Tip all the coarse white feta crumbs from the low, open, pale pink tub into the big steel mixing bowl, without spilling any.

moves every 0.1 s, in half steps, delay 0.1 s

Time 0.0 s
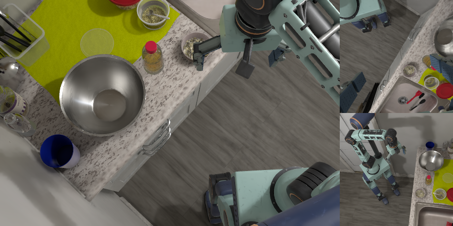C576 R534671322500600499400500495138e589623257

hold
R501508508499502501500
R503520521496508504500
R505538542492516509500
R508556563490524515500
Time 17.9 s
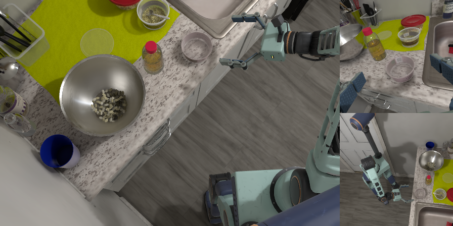C576 R542749376413542526529500596138e590643315

hold
hold
hold
hold
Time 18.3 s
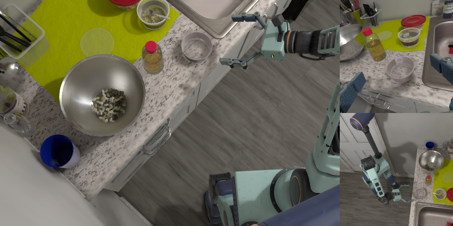C576 R542749376413542526529500596138e590643316

hold
hold
hold
hold
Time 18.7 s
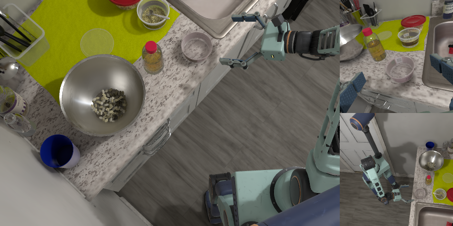C576 R542749376413542526529500596138e590643316

done
